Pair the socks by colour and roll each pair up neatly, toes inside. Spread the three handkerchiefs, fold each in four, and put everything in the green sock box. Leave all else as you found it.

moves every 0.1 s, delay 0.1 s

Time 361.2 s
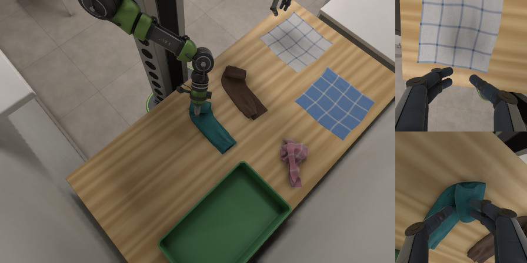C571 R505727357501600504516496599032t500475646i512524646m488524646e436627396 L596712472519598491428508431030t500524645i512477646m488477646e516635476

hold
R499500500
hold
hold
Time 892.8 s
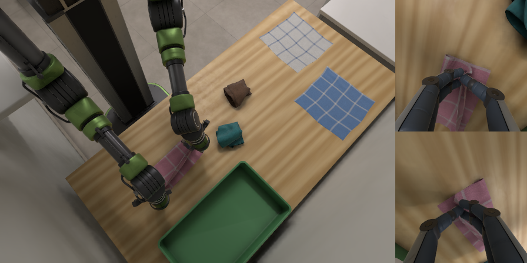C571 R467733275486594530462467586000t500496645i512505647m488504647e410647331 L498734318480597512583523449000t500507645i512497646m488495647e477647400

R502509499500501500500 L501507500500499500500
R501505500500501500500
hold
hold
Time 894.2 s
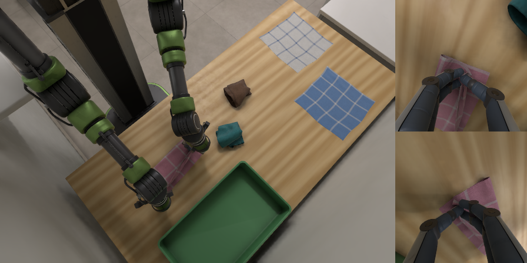C571 R468737274486594531463466586000t500496645i512505647m488504647e413646329 L498737317481597511584522450000t500507645i512497646m488495647e478647398

R499492503 L496490504500502499500
R498490503499500500500 L495487505499502499500
R497488504 L493486506499502498500
R496488505 L492486507499502498500
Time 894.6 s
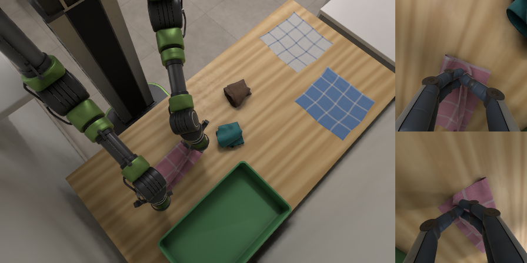C571 R467734275486594531463467587000t500496645i512505647m488504647e411647331 L497733318482598511583521449000t500507645i512497646m488495647e477648402

R496488505499500499500 L491487508499502498500
R494490506 L490488509499502498500
R493490507 L488489511499502498500
R492491509 L486490513499502498500
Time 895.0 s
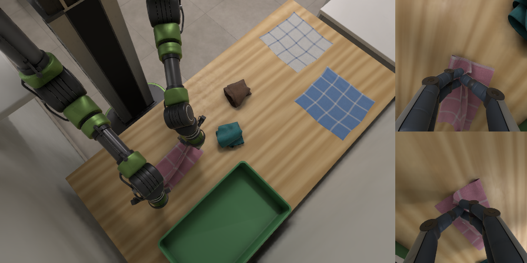C571 R466731276487595530463468587000t500496645i512505647m488504647e408648334 L494729321485598510582518446000t500507645i512497646m488495647e475649408

R491491510499500500500 L486490514499502498500
R491492509 L486491513498502498500
R492494508 L488493512
L492496508499501499500
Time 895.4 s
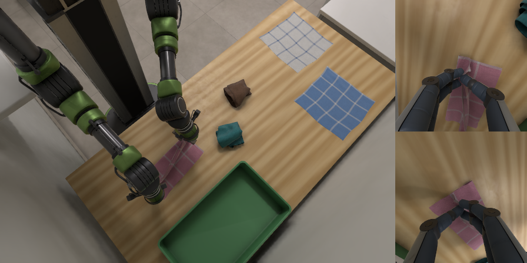C571 R463728279487595529462469587000t500496645i512505647m488504647e404649338 L489726325488599509581515444000t500507645i512497646m488495647e473650414

R500501500 L498501503500500500500
R505505495 L504506497501499501500
R508509491501500500500 L508511494501499502500
R509512490 L509513492501499502500
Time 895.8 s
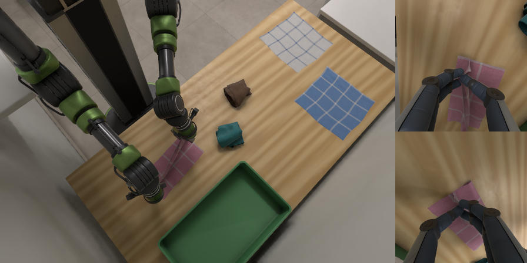C571 R464730279487595529462468587000t500496645i512505647m488504647e405649337 L489728325487599509582516444000t500507645i512497646m488495647e474650413

R508513492501500501500 L508515494501499502500
R505512494501501501500 L506515496501498502500
R503511496 L505515498502498502500
R502510497501500500500 L503514499501499502500
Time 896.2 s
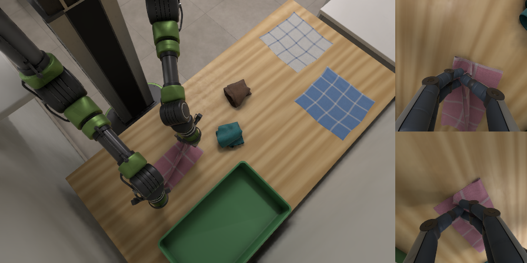C571 R466734276486594531463466587000t500496645i512505647m488504647e409648333 L492732323484598510582519446000t500507645i512497646m488495647e474649409

R502509498 L502512500
R501507499 L501510501501500501500
L501506501
hold
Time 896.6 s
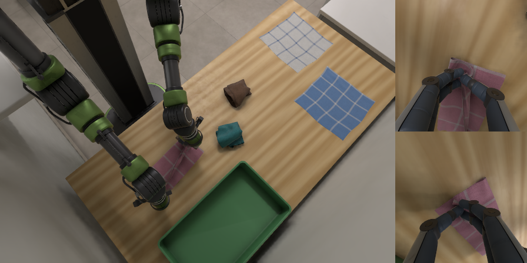C571 R467737275486594532463465586000t500496645i512505647m488504647e411646330 L492737322482598512582521447000t500507645i512497646m488495647e475649405

hold
hold
R499496501 L499497503
R498493502 L498494504499500499500
R496489504499501500500 L497490505
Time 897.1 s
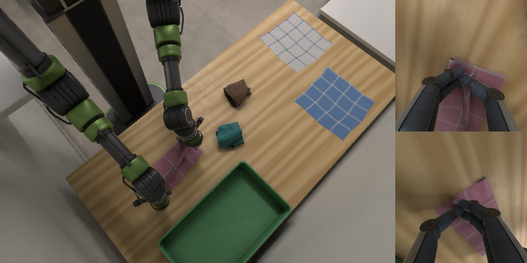C571 R467737275486594532463466586000t500496645i512505647m488504647e411647330 L492737322482598512582521447000t500507645i512497646m488495647e475649405

R494486506 L496488506499501498500
R493484508498501499500 L494486507499501498500
R492483508498500499500 L493486509498502498500
R491483509498500499500 L492487509498502498500
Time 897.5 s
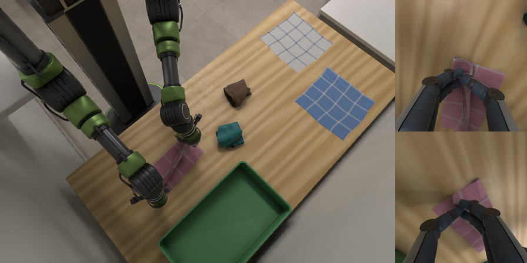C571 R465732277487595530463468587000t500496645i512505647m488504647e407648335 L491732324485598510582518445000t500507645i512497646m488495647e474650410

R490484509498500499500 L492490509498502497500
R489485511497500499500 L491492510498502497500
R488485512497500499500 L489494512498502497500
R486485514497499499500 L487494513498502496500
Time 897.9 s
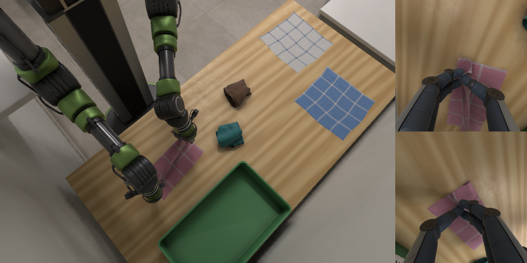C571 R462727281489596527463471588000t500496645i512505647m488504647e401650341 L488729327488599508581514443000t500507645i512497646m488495647e473650416

R484485516496499499500 L486495514497502496500
R483486516496499499500 L486495514497503496500
R484487515496500499500 L486497514497503497500
R486489513497500498500 L488497512498503497500
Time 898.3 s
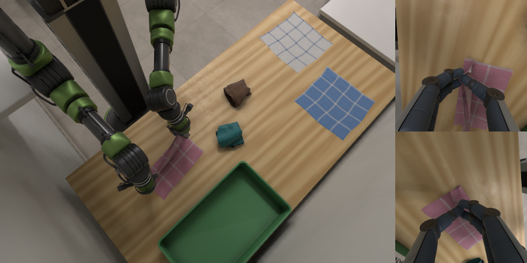C571 R457722286490597523461475589000t500496645i512505647m488504647e394651348 L483728331493600505580508440000t500507645i512497646m488495647e472651423

R489492511497499498500 L491498510498502497500
R494495506 L496499505
R499498501499500500500 L500499500
R507500493501501501500 L507500494501499501500
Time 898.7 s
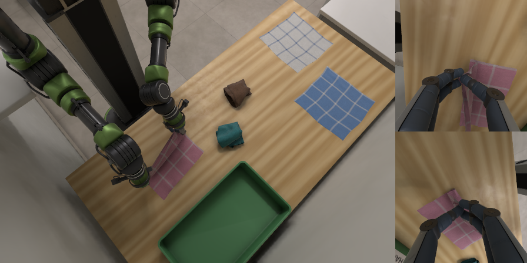C571 R454720288491598520460478589000t500496645i512505647m488504647e390651352 L481727333496600503579505439000t500507645i512497646m488495647e472651426

R512502488502501501500 L513500489502498503500
R514504485503501502500 L515500487503498504500
R514505486503501502500 L514500487503498504500
R512507488503501501500 L512502489503498504500
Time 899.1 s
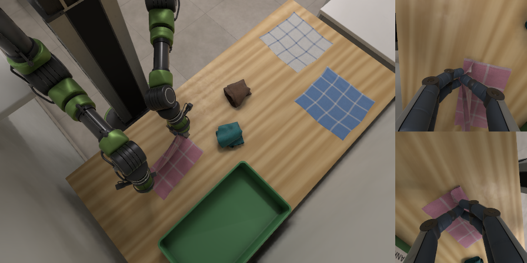C571 R458722283489597523462474589000t500496645i512505647m488504647e396651346 L485727329492599506580510440000t500507645i512497646m488495647e472651420

R511509490503501501500 L510503491502498503500
R510512490 L509505493502498503500
R510513491502500501500 L508507494502498502500
R509515492502500501500 L507509494502498503500
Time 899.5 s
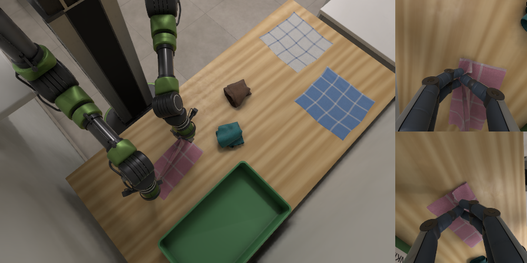C571 R462726280488596527463471588000t500496645i512505647m488504647e402650340 L489729326488599508581515443000t500507645i512497646m488495647e473650415

R508515492502500501500 L507509495502498503500
R507516493502500501500 L506510496502498502500
R506516494502500501500 L506511496501498502500
R505515494 L504511497501498502500
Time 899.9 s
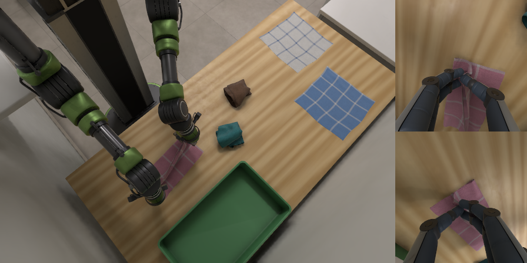C571 R465732277487595529463468587000t500496645i512505647m488504647e407648335 L491733323485598510581518445000t500507645i512497646m488495647e474650410

R504515495502500500500 L504511498501498502500
R503512496 L503510499501498501500
R502510498501500500500 L502508500
L501505501500499500500
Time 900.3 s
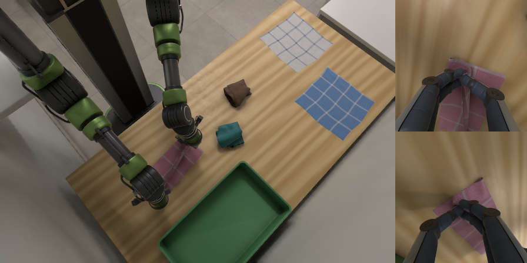C571 R466736276487594531463466586000t500496645i512505647m488504647e410647331 L492736322483598511582521447000t500507645i512497646m488495647e475649406

hold
hold
hold
Rt500521487i500482490m500483490 Lt500479488i500515492m500517491
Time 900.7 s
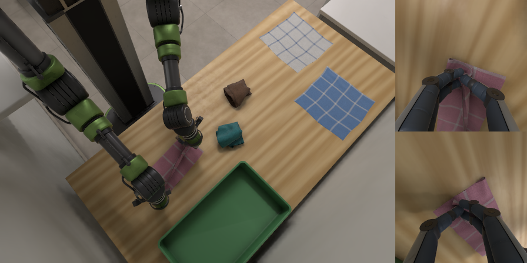C571 R466737276487594531463466586000t500496645i512505647m488504647e411647331 L492737322482598511582521447000t500507645i512497646m488495647e475649406

Rt500505495i500497496m500497496 Lt500494495i500501497m500503496
Rt500485500i500512499m500512499 Lt500513500i500484500m500486499
Rt500478501i500519500m500519500 Lt500518501m500481500
Rt500477502i500521501m500521501 Lt500521502i500479501m500480501
Rt500488501i500512501m500513501 Lt500511501i500488501m500489501
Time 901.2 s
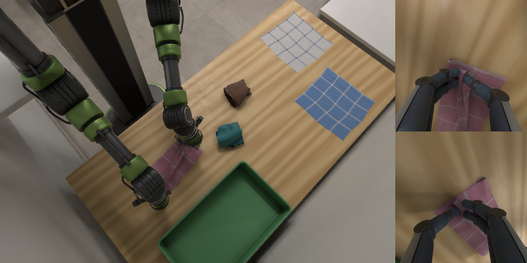C571 R466737275487594531463466586012t500485645i512513646m488513646e411647331 L492737323483598511582521447013t500516645i512486646m488485646e475649406

Rt500497500m500505500 Lt500504500m500496500
Li500499500
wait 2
R500499501 L500499500
R501498500499500500500 L502499500
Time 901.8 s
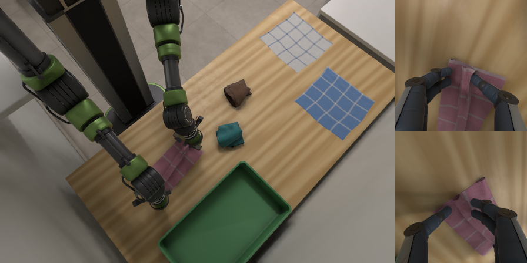C571 R466737276487594531463466586034t500474645i512525647m488525646e411647331 L492737323483598511582521447034t500526645i512475647m488475646e475649406

R502497499498501500500 L503498499
R503497498497501499500 L505497497
R504497497497501499500 L506497496500500499500
R504497497496501498500 L507497495499500498500
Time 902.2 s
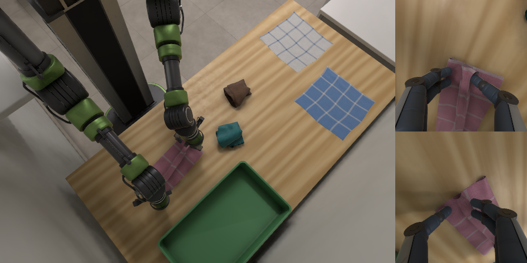C571 R467736275488595529464469588034t500474645i512525647m488525646e411647331 L494736321483598511583520447034t500526645i512475647m488475646e476649405

R505497496496501498500 L507497496
R504497497496501498500 L507496495499500498500
R504496497496501498500 L507496495499500498500
R504495497495501498500 L507495495499500498500
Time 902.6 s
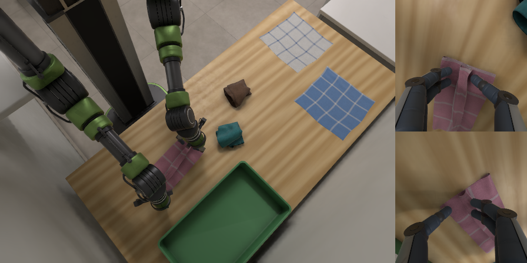C571 R469736273490596525464473589034t500474645i512525647m488525646e410647332 L496735320485598510583518447034t500526645i512475647m488475646e476648404

R504494497495502498500 L507494495498500498500
R505493497495502498500 L507493495498500498500
R505492497495502498500 L506493495498500498500
R504491498495502499500 L506492496499500498500
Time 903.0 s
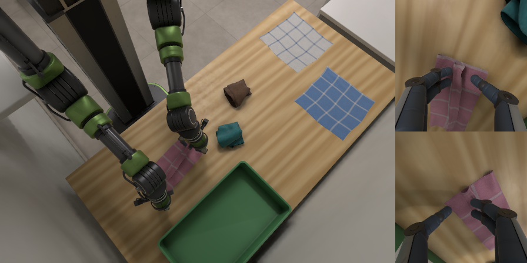C571 R471734272492598520465479591034t500474645i512525647m488525646e409648333 L498734318487599508583516447034t500526645i512475647m488475646e476648403

R503491499495502499500 L505492496499500498500
R502491499495502498500 L504491497499500498500
R501491500496503498500 L503491497499500498500
R500490500496503498500 L503491498
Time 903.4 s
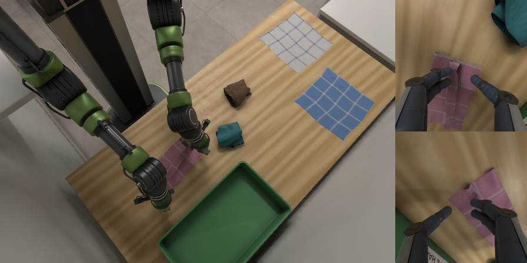C571 R472731271494599514467485593034t500474645i512525647m488525646e408648335 L500731316489599507584513447034t500526645i512475647m488475646e476648403

R500490500496503499500 L503491498499500498500
R499490501495503499500 L503491498
R499490501495503499500 L502490498499500498500
R499490501495503499500 L502489498
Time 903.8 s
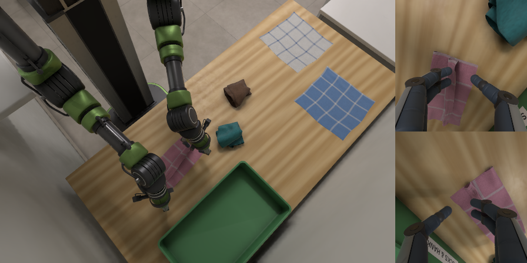C571 R472727271497600509471491595034t500474645i512525647m488525646e406649338 L501728315491599506584511447034t500526645i512475647m488475646e476648403

R499489500496503498500 L501489499499500499500
R499489501496504498500 L501489499499500499500
R499489501496504499500 L501489500499500499500
R499489501496503499500 L501490500499500498500
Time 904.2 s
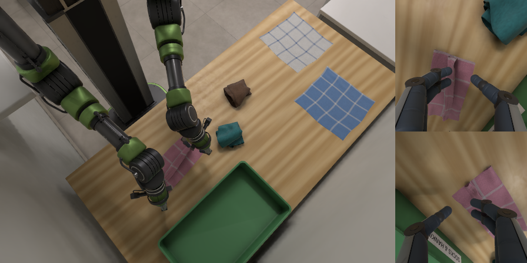C571 R472724270499600505474495596034t500474645i512525647m488525646e404649340 L502725314492600505584509447034t500526645i512475647m488475646e476648404

R499491501496502499500 L500491500
R498492501497502499500 L500492500499500499500
R499495502 L500494501
R499496501499501500500
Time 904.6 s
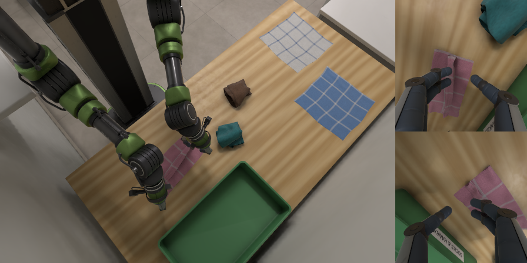C571 R471722270500600500477500597034t500474645i512525647m488525646e402650342 L502722314494600504584507446034t500526645i512475647m488475646e476648405

R500498501
hold
hold
R498500503500499500500t500505500i500494500m500495500 L498500502500501499500t500495500i500505500m500504500
R496501505500498500500 L495501504
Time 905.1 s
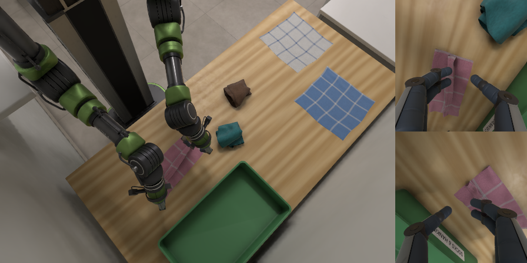C571 R471721270500600500477500597032t500475645i512524647m488525646e402650342 L502721314494600504584507446032t500525645i512476646m488475646e476649405

R493502509500496500500t500505500i500494500m500495500 L493502506499501499500t500495500i500505500m500504500
R491503511500495500500t500505500i500494500m500495500 L491503508499501499500t500495500i500505500m500504500
R490504513500494500500t500505500i500494500m500495500 L490504508498502498500t500495500i500505500m500504500
R490505513500493500500t500505500i500494500m500495500 L488505509t500495500i500505500m500504500
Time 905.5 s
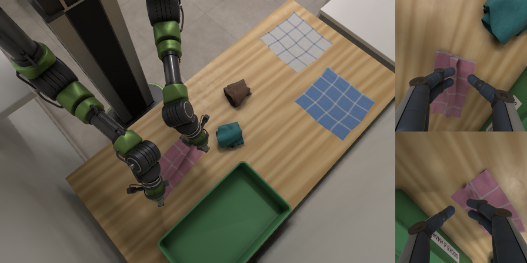C571 R469722273499600500472500596019t500482645i512517647m488518647e399650345 L500722316496600503583505445020t500519645i512482647m488481646e475649408

R490507514500492499500t500505500i500494500m500495500 L488506509498502498500t500495500i500505500m500504500
R491507513500492499500t500505500i500495500m500495500 L489507509499502498500t500495500i500505500m500504500
R491508513500493500500t500505500m500495500 L489508509499502498500t500495500i500505500m500504500
R492508512500493500500t500501500m500499500 L489508509499502498500m500504500
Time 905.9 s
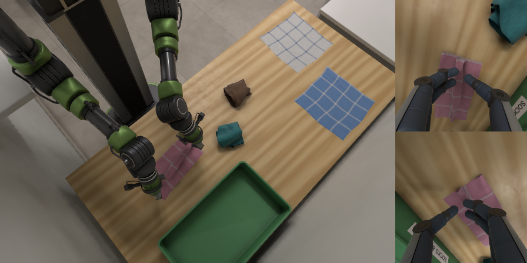C571 R466724277500600500464500593008t500487645i512511647m488513647e395651348 L496725318498600502582503443010t500513645i512487647m488485646e474650411

R492509512500493500500t500505498i500495498m500496499 L490508508498502498500m500504500
R492509511500493499500t500501500i500499500m500498500 L490509508498502498500m500502500
R493509511498493499500t500503499i500497499m500497499 L490510509498501498500t500496499i500503499m500502499
R493510511497494499500t500505498i500496498m500496498 L489510509498502497500t500499500i500501500m500502500
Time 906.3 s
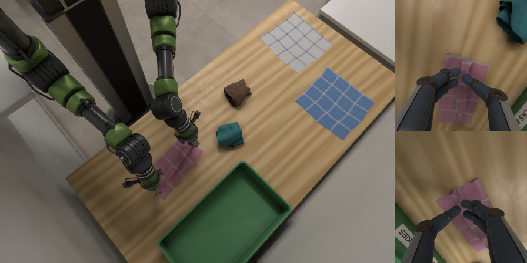C571 R464728281500600500457500590002t500490645i512508646m488510646e392651350 L493728321500600500581500441004t500511645i512490647m488488646e473650415

R493511512497494498500t500499500i500501500m500500501 L488511509498502497500t500501500
R493512511497494498500t500497501i500503501m500501501 L489513508498502497500
R494514509497494498500 L491514507498502497500i500499500
R496514506497494498500 L494514505498502497500
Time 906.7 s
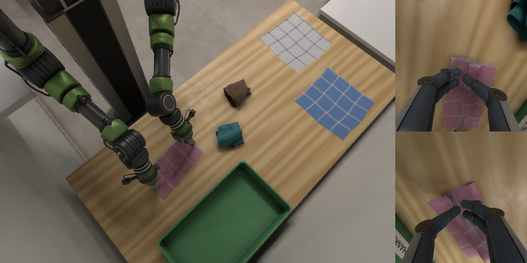C571 R461732285503600496450505586002t500490645i512509646m488509646e387651354 L489732324504600498579495440003t500511645i512491646m488490646e472651418

R498515504 L496514503498501498500
R499514502 L498514502
R500511501 L499511501
R500509501 L500509501
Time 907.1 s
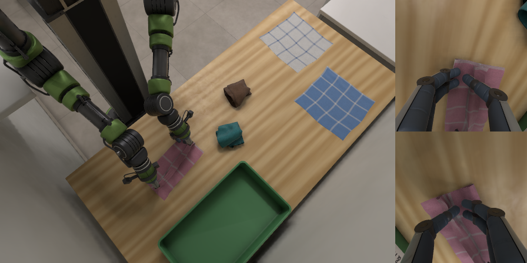C571 R461737285504600495447507584003t500489645i512509646m488509646e387651354 L488737325506600496579493439004t500511645i512490646m488490646e472651418

L500505501
hold
hold
hold
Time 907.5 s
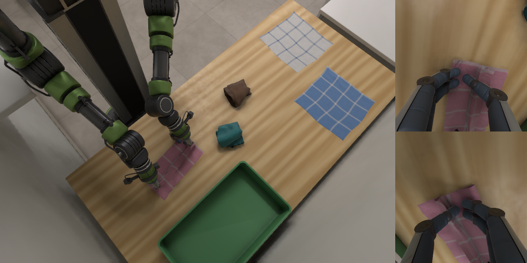C571 R461739286504600494447507584003t500489645i512509646m488509646e387651354 L488739325506600496579493439004t500511645i512490646m488490646e472651417

R499500501
L500501501
R500501500
R500502500 L500502501
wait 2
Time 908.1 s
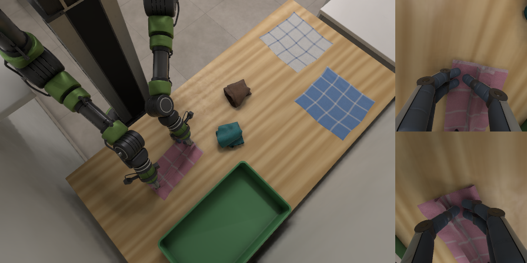C571 R461739285504600494447507584003t500489645i512509646m488509646e388651354 L488739325506600496579493439003t500511645i512491646m488490646e472650417

Li500500501
hold
Lm500500501
Li500499501
Rt500495501i500507501m500506501 Lt500504500i500493501m500495501
R501500499t500487500i500517500m500517500 L501501500500500501500t500513500i500483500m500485500
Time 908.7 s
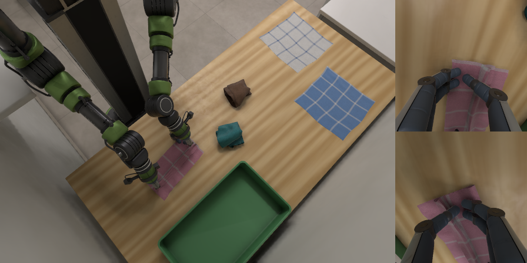C571 R461739285504600495447507584003t500489645i512509646m488509646e388651354 L488739325506600496579493439003t500511645i512491646m488491647e472650417

R502500498500500501500t500479501i500528500m500528500 L502501499501500502500t500520501i500472500m500473500
R502500497501500501500t500475500i500535499m500535499 L503501499t500525500i500462498m500466499
R502501497t500472500i500543496m500543496 L503502499t500527500i500456496m500457496
R501502498501500501500t500478499i500539494m500539494 L502502500501500501500t500525499i500456493m500456493
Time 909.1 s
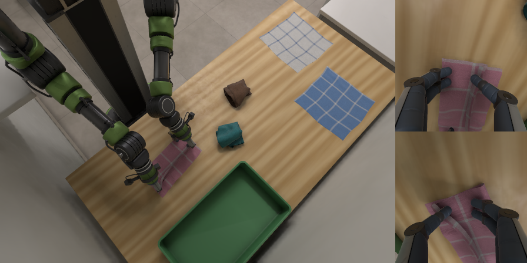C571 R462739284503600495447506584055t500465646i512537646m488537646e389651352 L489739324504600496579495439054t500534646i512462646m488464646e472650416

R501501498501500501500t500488499i500529494m500529494 L502501500501500501500i500466493m500465493
R501500497 L503500499m500479495
R502499497t500499500i500490503m500491503 L503499498t500503500i500509504m500507503
R502500497i500481506m500482506 L503500498500500500500i500520507m500518506
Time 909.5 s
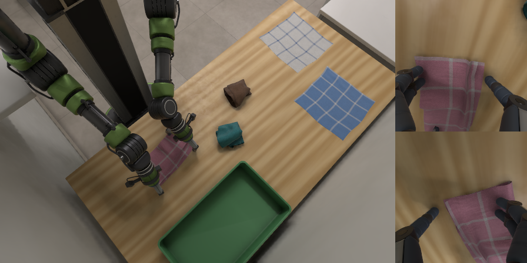C571 R462739283502600496447504585105t500449645i512571640m488570640e391651351 L490739323503600498579496439113t500555645i512424639m488425640e473650415

R502500497500500501500i500482505m500482505 L503501498501500501500i500520506m500519506
R502501497i500488503m500488503 L503502498i500512503
R502502497i500491502m500490502 L504503498i500509502m500508502
R502502497500500500500i500492502m500491502 L504502498i500508502m500507502
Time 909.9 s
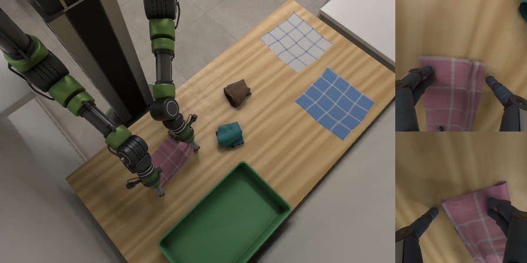C571 R463739282501600497447503585088t500449645i512554646m488554646e392651350 L491739322502600499579498439097t500555645i512442645m488442646e473650413

R502501497 L504502498i500508502m500508502
R502501496i500494501m500493501 L504501498i500508502
R502501496i500495501 L504501499m500507501
R502501496 L504501499
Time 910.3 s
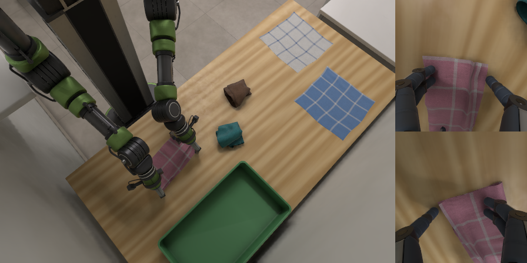C571 R464739281501600498447502585083t500449645i512549647m488549647e393651349 L492739321501600499579499439092t500555645i512446647m488446647e473650412

R502501497500500500500 L503501499
R502501497 L503501498
R502501497i500498500m500499500 L503501498m500502500
R502500497i500499500 L504501498
